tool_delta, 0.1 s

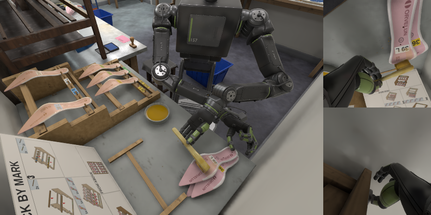R 296 566 286, -26 10 -96, 96 -2 -27, 40, tips 13 19 124, 24 74 125, 6 74 125, -10 40 66, -21 39 60. L 90 501 281, -64 -2 -76, 18 -98 -13, 4, tips 13 -37 124, 21 -54 122, 4 -59 125, -12 -57 120, -28 -65 110. Base. Camera 1387, -1 75 67, 100 1 0

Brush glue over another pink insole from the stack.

R503499501500501500503t508497500i499500500m500500499r501500500l501500500 L500500500500499500496t503486495i499506497m500500500r500505499l500500500 B500500500
